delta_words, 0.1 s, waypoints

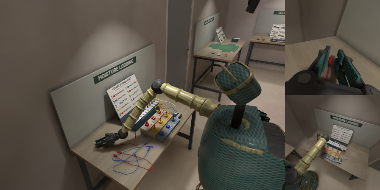R -421 1125 1100, -93 37 -9, -9 0 100, 24. Base. Camera 1166, -2 52 86, 100 5 0

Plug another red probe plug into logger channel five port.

R left 2 down 10 near 1 tipaway 0 B500500500
